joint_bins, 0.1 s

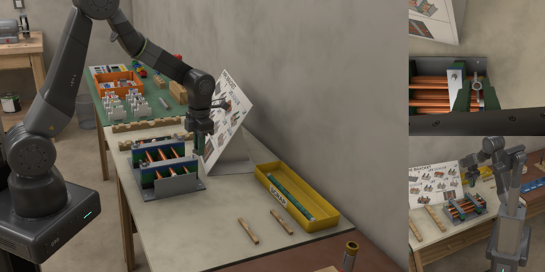R joints -55 37 88 0 55 3, 393 357 141, 0 0 -100, 79 -62 0, 17. Torso joints 517. Base. Camera 851 -603 724, -37 81 -45, 91 42 2

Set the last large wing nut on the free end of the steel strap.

122 129 129 127 127 137 0 128 128 128 128
